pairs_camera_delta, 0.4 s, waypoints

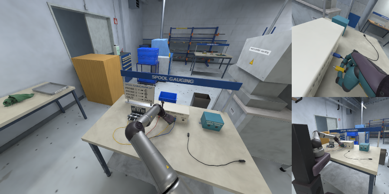R 223 234 929, 11 64 76, 94 19 -29, 2, tips 18 35 105, 18 58 107, 7 46 63, -10 42 56, -22 42 51. Base. Camera 745, 0 -83 -55

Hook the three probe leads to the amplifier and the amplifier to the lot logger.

position x=+6 y=-12 z=+17 rotation rx=+0.0 ry=+0.5 rz=+0.9 grip=-2 thumb thumb_x=+3 thumb_y=+20 thumb_z=-13 index index_x=+5 index_y=-22 index_z=-15 middle middle_x=+0 middle_y=+0 middle_z=+0 ring ring_x=-1 ring_y=-1 ring_z=+1 little little_x=+0 little_y=+0 little_z=+0 | base forward=+0 left=+0 turn_left=+0.0
